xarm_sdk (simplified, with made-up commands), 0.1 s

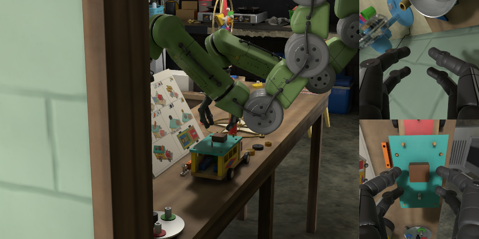R 404 -101 161, 0 0 -100, -100 -1 0, 52, tips 19 -34 147, 18 34 146, -18 35 146, -18 -35 146. L 574 338 320, 68 20 -71, -68 54 -49, 27, tips 18 21 146, 18 -22 147, -18 -22 147, -18 21 147. Base. Camera -210 1567 677, 40 -88 -27, -91 -41 -1
right.set_servo_cartesian([404.3, -100.5, 160.7, 179.9, 0.0, -89.4])
right.set_gripper_position(351)
right.move_thumb(18.7, -34.4, 146.9)
right.move_index(18.4, 33.6, 146.1)
right.move_middle(-18.4, 34.6, 146.2)
right.move_ring(-18.4, -34.7, 146.1)
left.set_servo_cartesian([574.3, 338.4, 320.0, -145.0, 30.3, -109.3])
left.set_gripper_position(179)
left.move_thumb(18.4, 21.1, 146.2)
left.move_index(18.4, -21.5, 146.8)
left.move_middle(-18.4, -21.6, 146.8)
left.move_ring(-18.4, 21.5, 146.7)
base.move(0.0, 0.0, 0.0)

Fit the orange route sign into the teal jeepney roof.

right.set_servo_cartesian([417.1, -99.9, 166.7, 180.7, 0.6, -89.9])
right.set_gripper_position(308)
right.move_thumb(18.7, -28.4, 146.9)
right.move_index(18.4, 28.6, 147.1)
right.move_middle(-18.4, 29.6, 147.2)
right.move_ring(-18.4, -29.7, 147.1)
left.set_servo_cartesian([574.4, 338.2, 320.3, -145.1, 30.4, -109.4])
left.set_gripper_position(177)
left.move_thumb(18.4, 21.2, 146.1)
left.move_index(18.4, -21.1, 146.7)
left.move_middle(-18.4, -20.9, 146.8)
left.move_ring(-18.4, 22.2, 146.7)
base.move(0.1, -0.1, 0.0)
